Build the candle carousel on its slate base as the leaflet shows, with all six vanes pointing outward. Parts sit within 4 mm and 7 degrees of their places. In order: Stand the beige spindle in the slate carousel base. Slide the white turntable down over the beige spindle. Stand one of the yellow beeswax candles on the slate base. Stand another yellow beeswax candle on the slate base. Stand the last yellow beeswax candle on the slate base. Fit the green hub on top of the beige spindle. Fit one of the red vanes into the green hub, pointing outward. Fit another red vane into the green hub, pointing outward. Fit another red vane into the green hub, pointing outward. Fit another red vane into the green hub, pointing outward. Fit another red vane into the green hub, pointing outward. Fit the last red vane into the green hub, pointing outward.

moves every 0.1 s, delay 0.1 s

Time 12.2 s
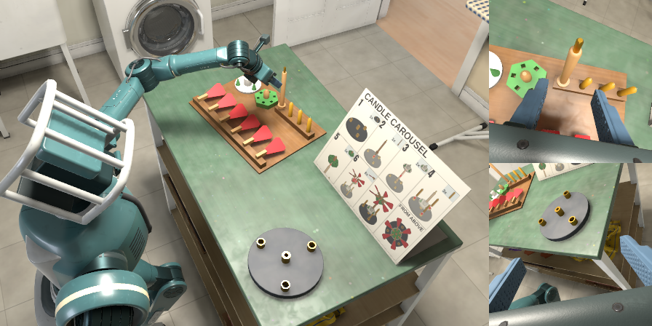C551 R504743327537550578577531444110e429766271 L523750545551577538559500420046e423728522

hold
hold
hold
L504507505501500500500
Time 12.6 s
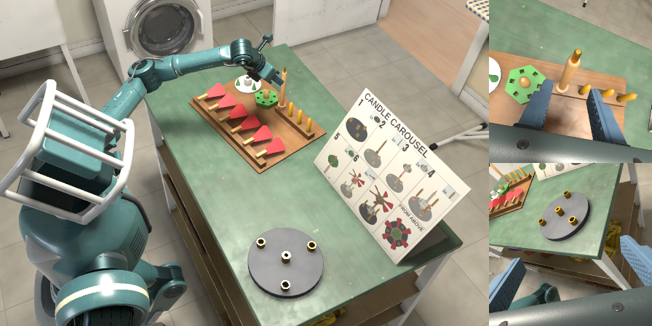C551 R504743327537550578577531444110e429766271 L525749546551577538560500420040e425728522

L509516509
L514524512
L516526513
L515522511501501500500
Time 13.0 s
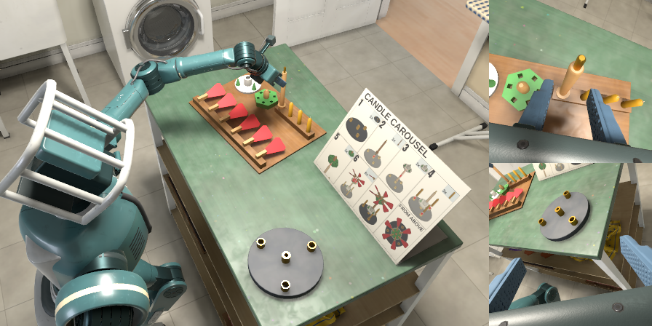C551 R504743327537550578577531444110e429766271 L528755549551577539560501420040e427729520

L511517509
L506509505
L503504502
hold
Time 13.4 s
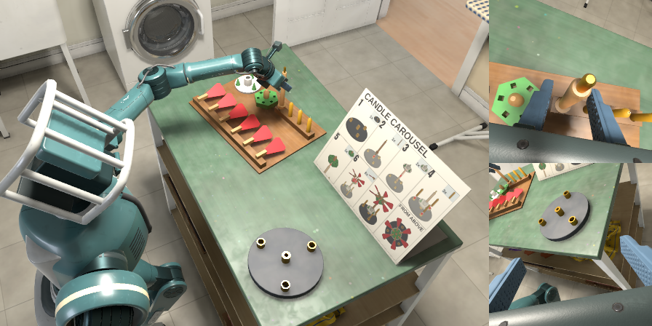C551 R504743328537550578577531444110e429766271 L533762553551577539559501419040e432732518

hold
L500500500500500500460
hold
hold
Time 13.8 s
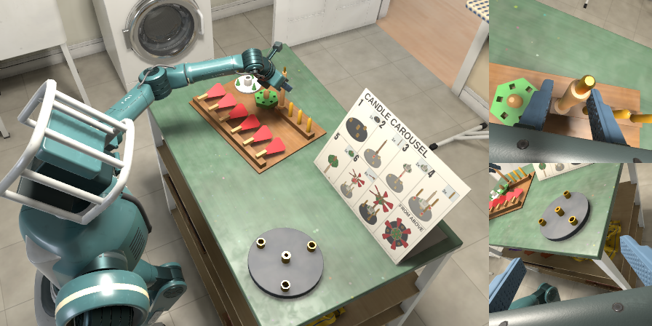C551 R504743327537550578577531444110e429766271 L533763553552576539559501419036e432732518

hold
hold
hold
hold
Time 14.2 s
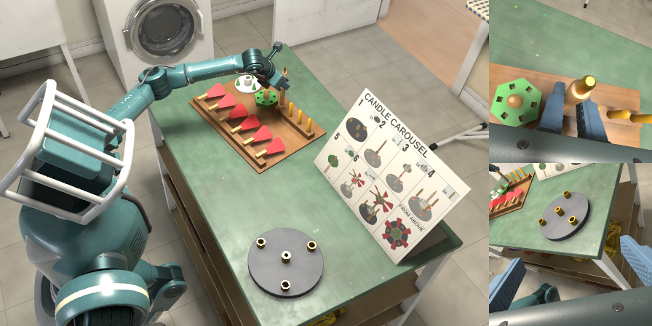C551 R504743327537550578577531444110e429766271 L533763553552576539559501419015e432732518

L500497500
L500494500
L500488500
L500484500
L500479500
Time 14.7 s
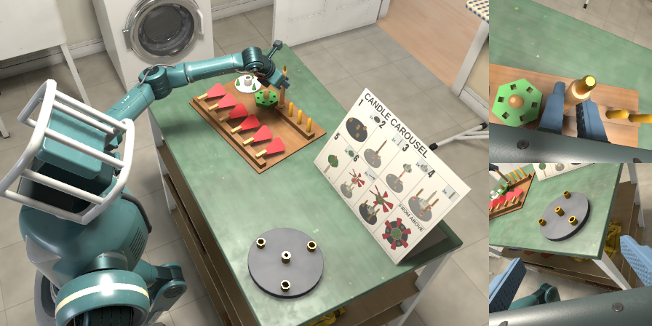C551 R504743328537550578577531444110e429766271 L533760553551576539559501419015e432731518

L500478500
L501483500
hold
hold
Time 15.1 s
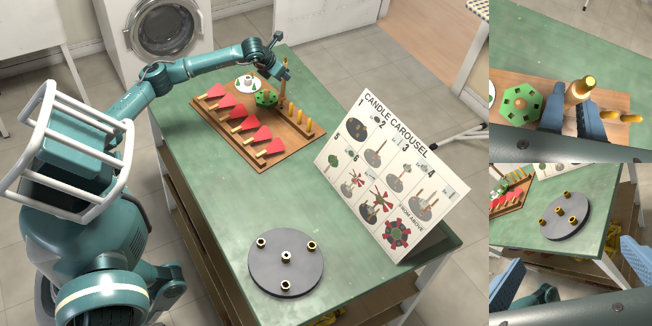C551 R504743327537550578577531444110e429766271 L533752553552577539559501419015e433728518

hold
L500485497
L500470492500501500500
L499463480500504500500
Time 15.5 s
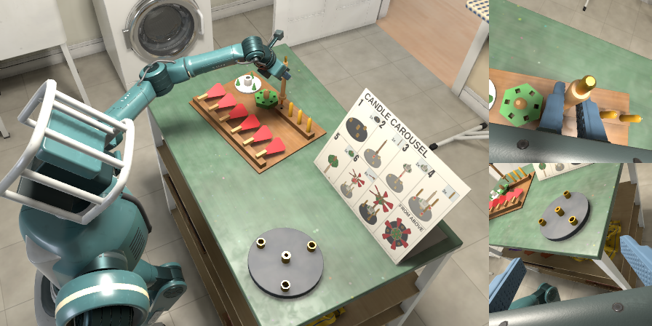C551 R504743328537550578577531444110e429766271 L533750553552576539559501419015e434727518

L499467468500507500500
L499475453500510500500
L498482440500512500500e496494502
L498489430500514500500e495495502
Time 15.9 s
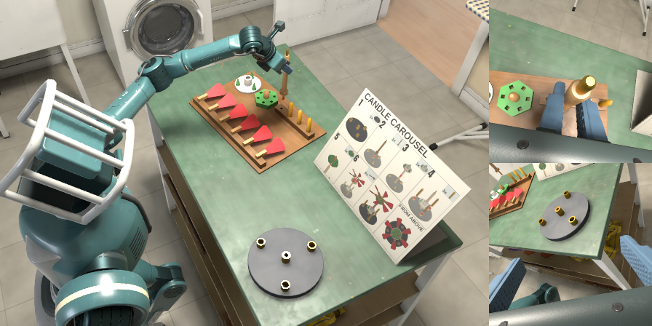C551 R504743328537550578577531444110e429766271 L533737541555576534551501414015e433723517

L498494427499515501500
L498500428499515501500
L498503428499515500500
L497506426499515500500
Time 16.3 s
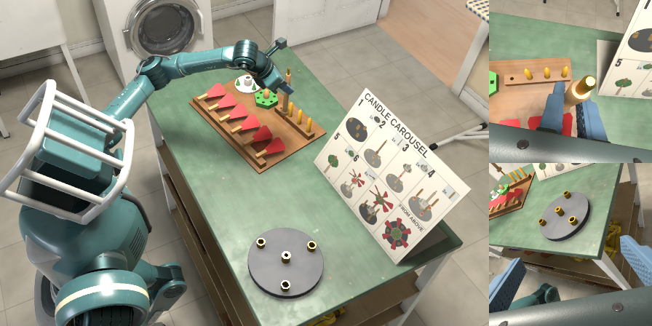C551 R504743327537550578577531444110e429766271 L533733512561576522533501406015e433722518

L497507426499516501500
L497508426500516501500
L497508427500515500500
L497509428499515500500
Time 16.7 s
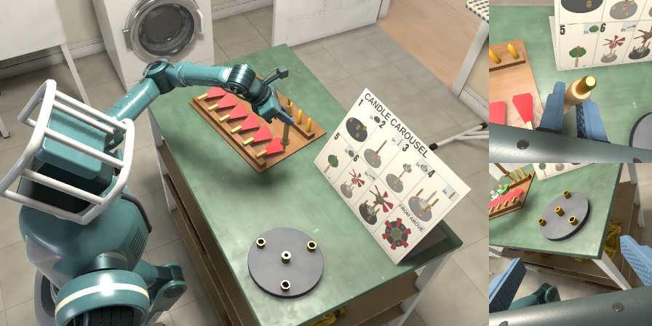C551 R504743328537550578577531444110e429766271 L532736481564577508512501401015e439723514

L497511428499515500500e524501482
L497512428499515500500e525499479
L496512428500515500500e526501477
L496512429500515500500
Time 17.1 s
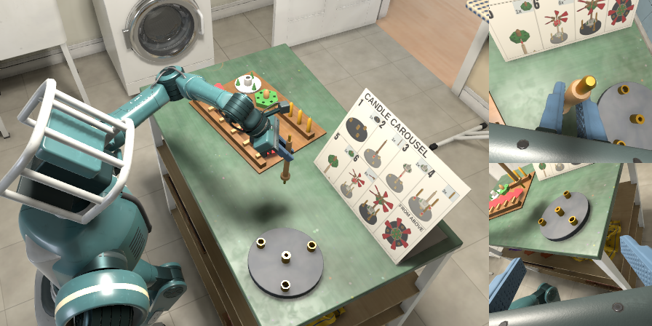C551 R504743328537550578577531444110e429766271 L531741448564577493488501401015e452724504

L496512429500515500500
L496513434500514500500
L497510441499512500500
L498508453499510500500
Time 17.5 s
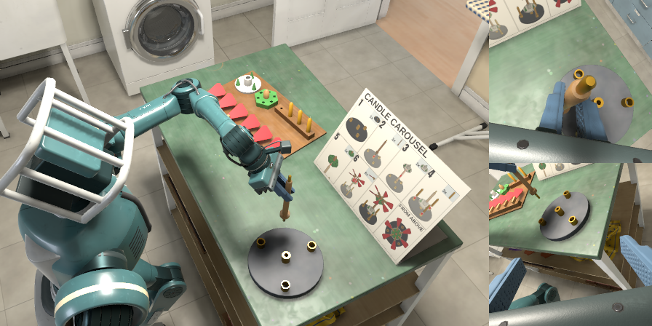C551 R504743327537550578577531444110e429766272 L530746422561577482470501405015e460725495

L498506467500507500500
L499503483500504500500
hold
hold
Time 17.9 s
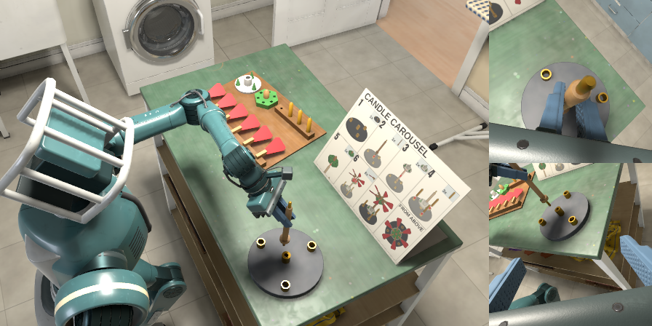C551 R504743327537550578577531444110e429766272 L529748407559577475460501408015e466726486

hold
hold
L501502495
L502504491
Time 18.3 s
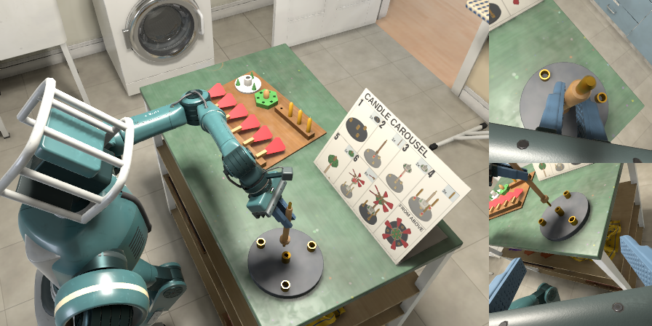C551 R504743327537550578577531444110e429766272 L529748407559577475460501408014e466726486

L502505489500500499500
L503503491
L502502494
L501502497
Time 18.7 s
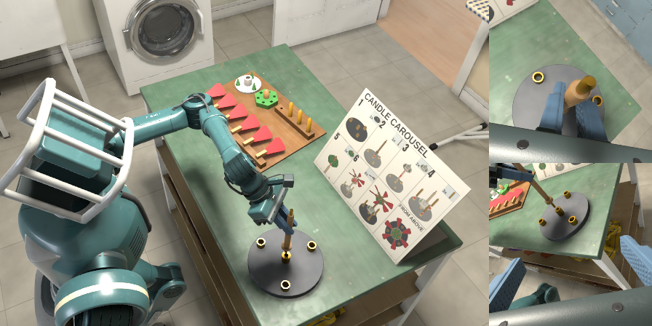C551 R504743327537550578577531444110e429766272 L531750403559576475460501408014e467727483

L500504499
L500506499
L500507500
L500507500
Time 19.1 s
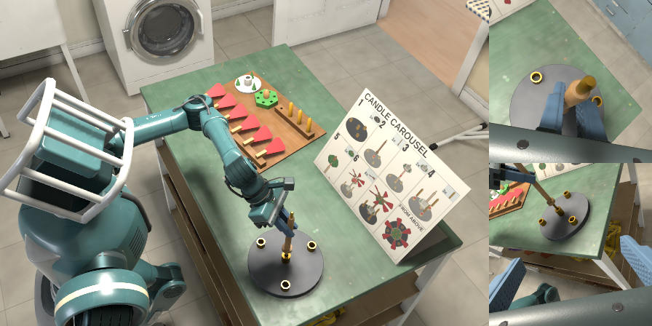C551 R504743327537550578577531444110e429766272 L531752402559576475460501408014e468727482

L500506500
L500506500
hold
hold
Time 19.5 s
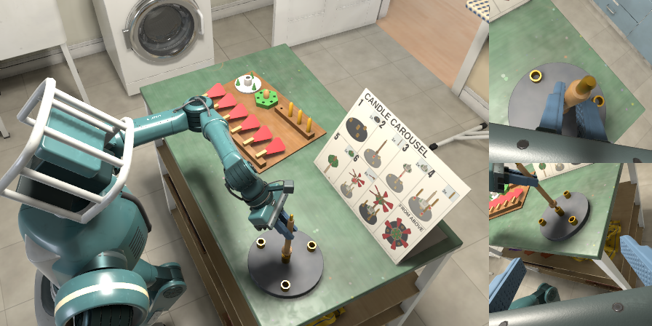C551 R504743327537550578577531444110e429766272 L531755402560576475460501408014e468729483

hold
L500505500
L500510500
L499511500
L499509500
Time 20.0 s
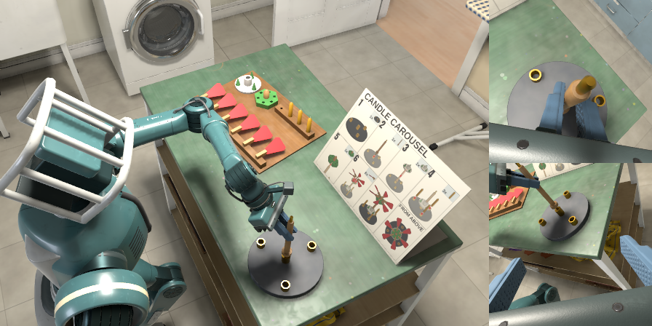C551 R504743327537550578577531444110e429766272 L531756402560576475460501408014e467730483

L500506500
L500503500
L500501500
L500500500500500500513
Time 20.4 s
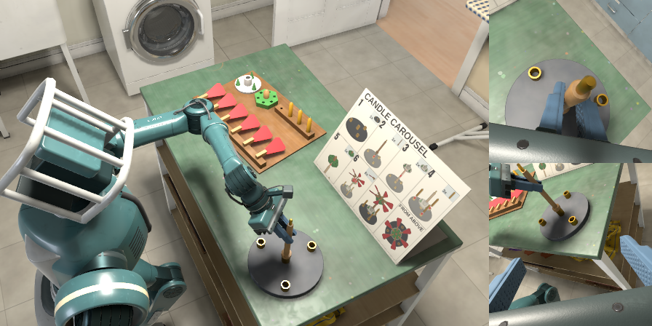C551 R504743327537550578577531444110e429766272 L531759402560576475460501408014e467732483

hold
hold
hold
hold
